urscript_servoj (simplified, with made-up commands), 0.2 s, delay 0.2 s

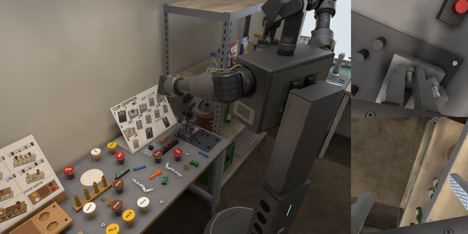R joints 141 44 -121 131 -72 31 -150, 399 -301 477, 0 0 -100, 63 78 0, 110. L joints 72 14 -115 74 -57 -10 92, 511 153 36, 0 0 -100, 86 52 0, 13. Torso joints 895. Base. Camera -544 812 983, 73 -40 -55, -49 -87 -1
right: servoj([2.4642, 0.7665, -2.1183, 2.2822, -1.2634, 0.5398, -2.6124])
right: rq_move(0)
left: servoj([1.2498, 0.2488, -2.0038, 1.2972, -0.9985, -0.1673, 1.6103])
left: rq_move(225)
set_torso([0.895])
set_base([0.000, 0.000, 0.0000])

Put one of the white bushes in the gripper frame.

right: servoj([2.4636, 0.7662, -2.1186, 2.2809, -1.2635, 0.5397, -2.6135])
left: servoj([1.2469, 0.2467, -2.0047, 1.2905, -0.9957, -0.1668, 1.6065])
left: rq_move(190)
set_base([0.000, 0.000, 0.0002])
